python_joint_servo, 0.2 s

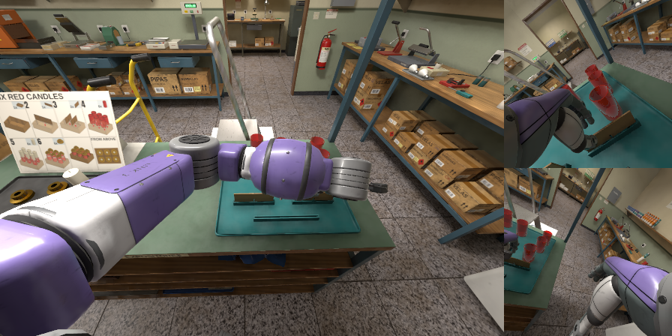R joints 122 91 -77 127 -97 80 -144, 400 -347 307, 0 0 -100, 100 0 0, 96, tips 15 -12 123, 21 106 124, 4 106 125, -13 107 122. L joints 89 9 -86 97 28 -103 101, 503 -45 89, 8 3 -100, -94 -34 -8, 20, tips 15 -30 124, 24 -64 126, 6 -64 125, -10 -40 66. Torso joints 477. Base. Camera 140 26 508, 66 23 -72, 32 -95 0
right.servo_j([2.137, 1.594, -1.350, 2.212, -1.687, 1.398, -2.515])
right.gripper.move(0.096)
right.move_thumb(0.015, -0.012, 0.123)
right.move_index(0.021, 0.106, 0.124)
right.move_middle(0.004, 0.106, 0.125)
right.move_ring(-0.013, 0.107, 0.122)
left.servo_j([1.545, 0.159, -1.507, 1.688, 0.487, -1.796, 1.757])
left.gripper.move(0.020)
left.move_thumb(0.015, -0.030, 0.124)
left.move_index(0.024, -0.064, 0.126)
left.move_middle(0.006, -0.064, 0.125)
left.move_ring(-0.010, -0.040, 0.066)
torso.move(0.477)
base.move(0.000, 0.000, 0.000)

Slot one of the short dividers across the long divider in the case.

right.servo_j([2.136, 1.594, -1.351, 2.212, -1.688, 1.397, -2.515])
left.servo_j([1.511, 0.157, -1.538, 1.656, 0.452, -1.752, 1.773])
left.move_index(0.024, -0.065, 0.126)
left.move_ring(-0.010, -0.040, 0.065)
